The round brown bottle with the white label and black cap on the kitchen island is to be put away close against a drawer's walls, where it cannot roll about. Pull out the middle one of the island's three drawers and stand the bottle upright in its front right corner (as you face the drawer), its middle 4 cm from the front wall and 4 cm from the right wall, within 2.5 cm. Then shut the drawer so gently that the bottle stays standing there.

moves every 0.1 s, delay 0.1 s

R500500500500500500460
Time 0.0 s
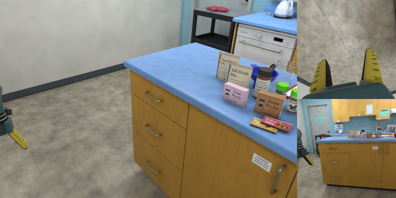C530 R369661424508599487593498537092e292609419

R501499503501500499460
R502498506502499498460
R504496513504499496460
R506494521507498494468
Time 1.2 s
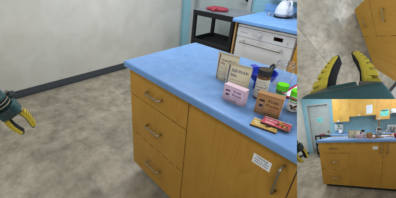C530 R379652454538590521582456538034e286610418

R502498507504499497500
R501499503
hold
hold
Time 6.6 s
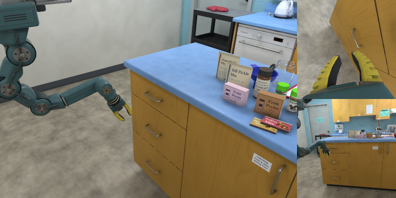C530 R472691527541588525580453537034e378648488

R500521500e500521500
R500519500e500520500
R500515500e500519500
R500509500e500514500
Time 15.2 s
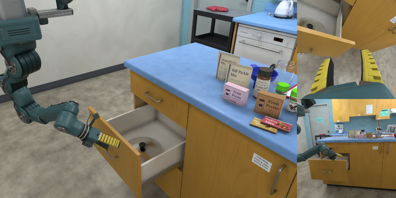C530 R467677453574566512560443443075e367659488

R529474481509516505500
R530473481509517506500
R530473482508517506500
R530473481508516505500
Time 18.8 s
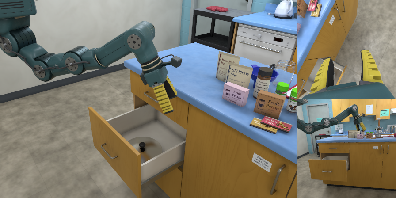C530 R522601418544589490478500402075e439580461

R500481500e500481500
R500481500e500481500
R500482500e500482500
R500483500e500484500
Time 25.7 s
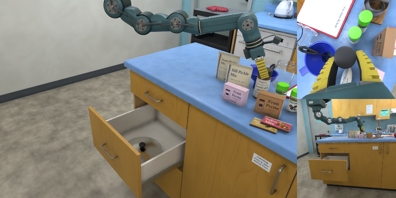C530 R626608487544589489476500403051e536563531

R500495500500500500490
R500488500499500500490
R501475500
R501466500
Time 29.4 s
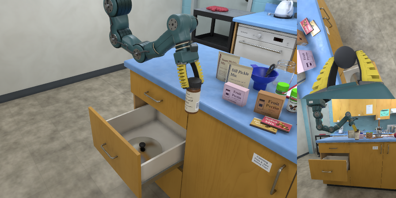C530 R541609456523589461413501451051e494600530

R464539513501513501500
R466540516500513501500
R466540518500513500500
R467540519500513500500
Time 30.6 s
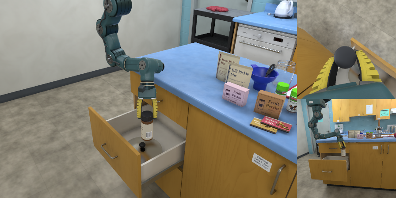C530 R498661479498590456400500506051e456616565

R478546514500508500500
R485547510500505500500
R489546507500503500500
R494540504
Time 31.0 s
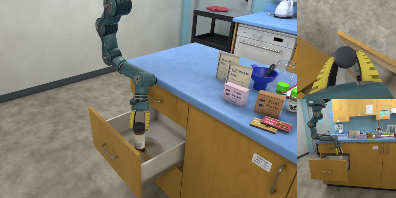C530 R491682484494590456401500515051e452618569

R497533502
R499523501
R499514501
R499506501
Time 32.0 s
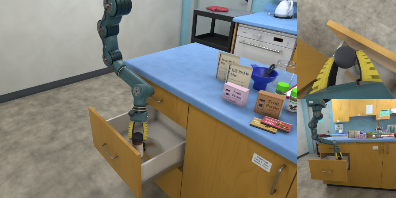C530 R490693485494590456401500515051e453619568

R501521497
R501529496
R501535496
R501539497499500500500
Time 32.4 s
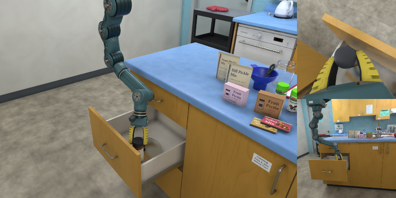C530 R490703483494590456401500515051e457622564

R501538496
R501535497
R501529497
R500523498
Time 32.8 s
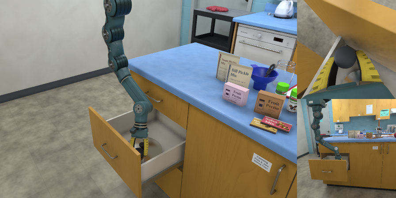C530 R490719482493589456401500515051e464625558

R500516499
R500513500
R500511500
R500509499
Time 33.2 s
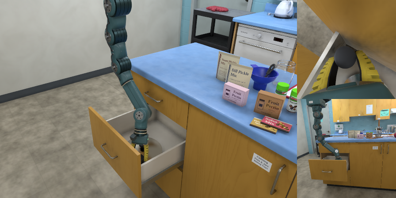C530 R490727481493589456401500515051e467626554

R500506499
R500504499
R500502500
hold
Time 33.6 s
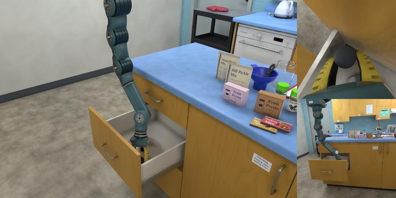C530 R491729481494589456401500515051e469626553

hold
R500500500
hold
hold
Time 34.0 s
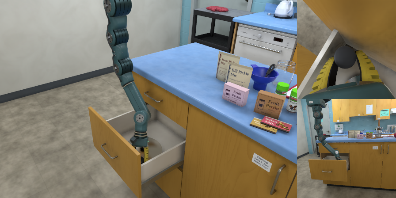C530 R490729481494589455401500515051e469626553

hold
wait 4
R500500500500500500512
hold
hold
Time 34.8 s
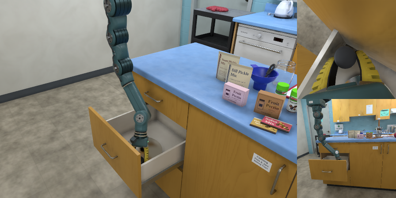C530 R490729481494589456401500515061e469626553

hold
R500499500
R500495501
R499489503
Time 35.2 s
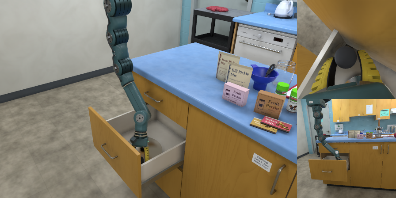C530 R491728481494589456401500515062e468626553

R499477506
R500466507
R500457506
R499451505
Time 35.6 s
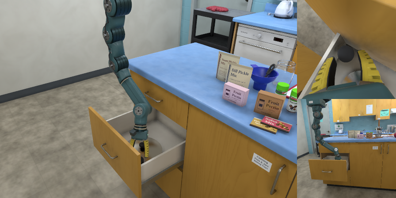C530 R490715483494589456401500515062e460624562

R498446505
R497445504
R497446503
R497451503
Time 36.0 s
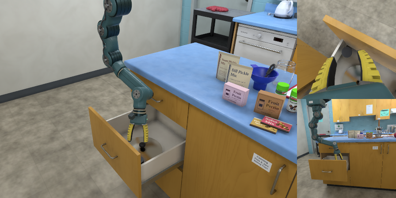C530 R489692485494589456401501514062e452619569

R498464503
R499477501
R499489500
hold
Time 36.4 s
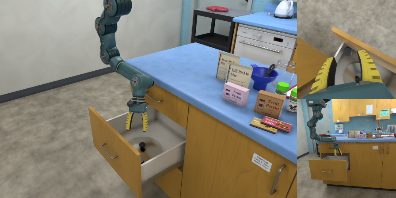C530 R489680486494589456401501514062e449616571

hold
hold
R497500497501498499500
R492500494502495498500
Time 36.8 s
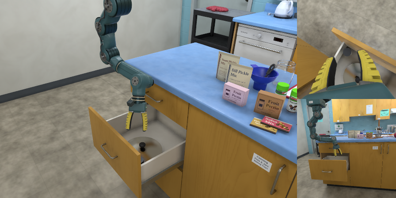C530 R488681486495590456401501513062e450616572

R485499489503492497500
R478499485503489496500
R472498480505486495500
R468498478506484495500
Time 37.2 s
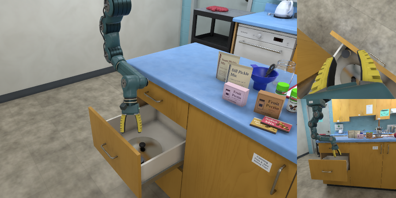C530 R479681480507592462400506498062e457617574

R467499476505483494500
R467503478506483494500
R469509480506482494500
R472516483506482494500
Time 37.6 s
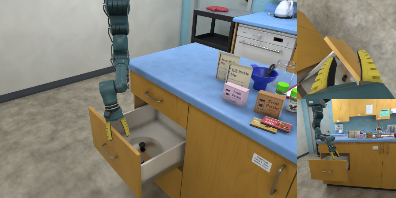C530 R466682470525593473405518474062e466619559

R477524489506483495500
R484528492506483495500
R492529497506483495500
R498528501506485495500
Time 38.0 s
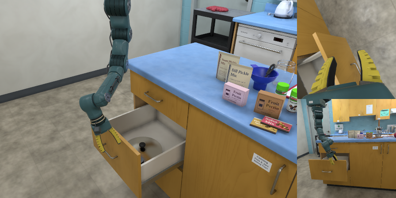C530 R459693467538592489416529453062e464619540

R505524506505488496500
R509518507504491496500
R512511510503494497500
R514505511502497499500
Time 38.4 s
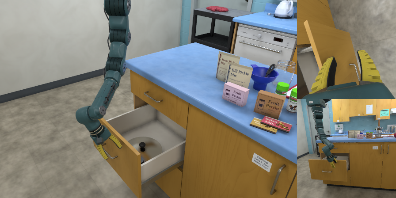C530 R462701469544590501426537444062e462619533

R519503515502499499500
R524502519502500499500
R529502523502500499500
R531502524502500499500
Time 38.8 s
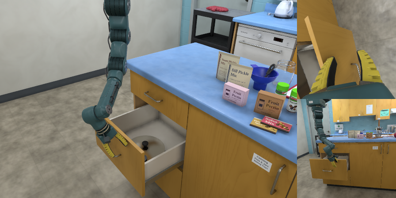C530 R472702477545589504427540444061e465620540

R532502524502500498500
R532501524502500498500
R532501525502500498500
R532500524502500498500
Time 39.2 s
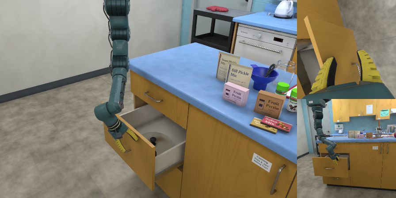C530 R483702486547588506428542445061e467621551

R532500524
R532500524502500498500
R532500524502500498500
R531499523502499498500
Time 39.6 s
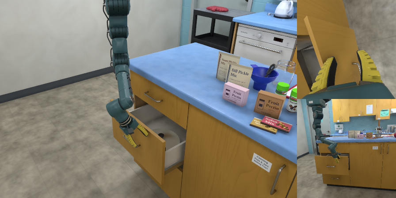C530 R496702495548587508429545446061e465621560

R531499523502499498500
R531499523502500498500
R531499523502500498500
R531499522502500498500
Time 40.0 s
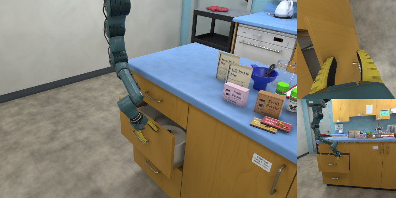C530 R508702505550586510430547447060e462620565

R528499520502499498500
R524498517502499498500
R518499513
R514499510
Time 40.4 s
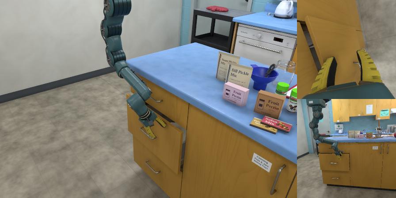C530 R518702512551585512431549447061e458619566

R511499508
R510500507
R509500506
R507499505
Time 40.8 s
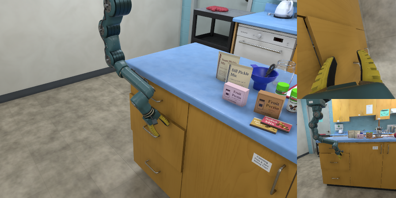C530 R522702515551585513431550447061e457619566

R504500503
R502500502
R501500501
hold
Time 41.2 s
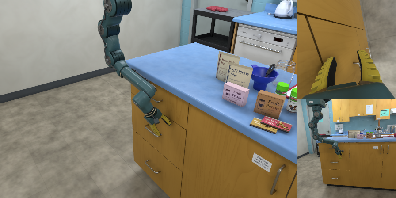C530 R523702516551585513431550447062e456619566

hold
hold
R495497496
R489494492499500501500
R479488484498501503500
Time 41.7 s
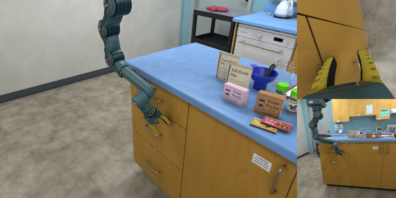C530 R521701515551585512431549447062e457619566

R471483479497501505500
R467481475496500505500
R469483476496500505500
R476487481498500504500
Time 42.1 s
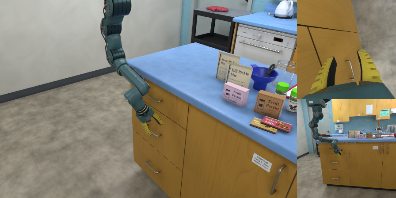C530 R508693505546589507428542445062e459618569

R484491488499500503500
R492495494499500502500
hold
hold
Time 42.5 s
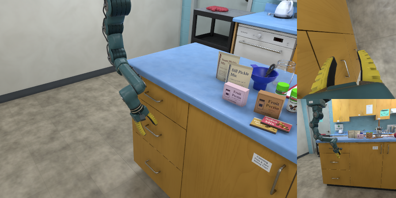C530 R504691502543590506427539445062e460617568

hold
hold
hold
hold
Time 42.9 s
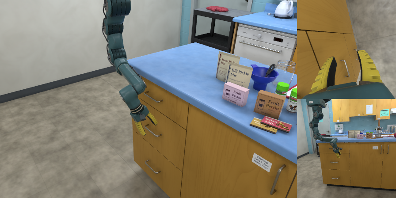C530 R504691502543590506426539445062e460617568

hold
hold
hold
hold
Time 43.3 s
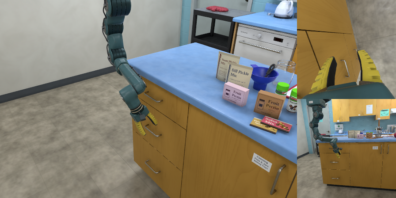C530 R504691502543590506426539445062e460617568

done
